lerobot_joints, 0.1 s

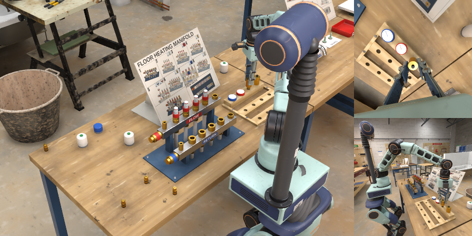R joints 58 50 28 73 -24 62 -89, 477 -410 90, 0 0 -100, 87 -48 0, 28. Torso joints 323. Base. Camera -569 1048 1253, 57 -54 -62, -69 -72 0
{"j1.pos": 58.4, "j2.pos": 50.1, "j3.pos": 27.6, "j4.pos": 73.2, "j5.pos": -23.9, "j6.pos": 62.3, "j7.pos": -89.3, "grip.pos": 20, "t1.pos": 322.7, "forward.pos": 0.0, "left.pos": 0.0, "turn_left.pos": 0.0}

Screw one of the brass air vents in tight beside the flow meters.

{"j1.pos": 60.0, "j2.pos": 45.6, "j3.pos": 31.4, "j4.pos": 76.2, "j5.pos": -24.5, "j6.pos": 64.7, "j7.pos": -99.4, "grip.pos": 0, "t1.pos": 322.8, "forward.pos": 0.0, "left.pos": 0.0, "turn_left.pos": 0.0}
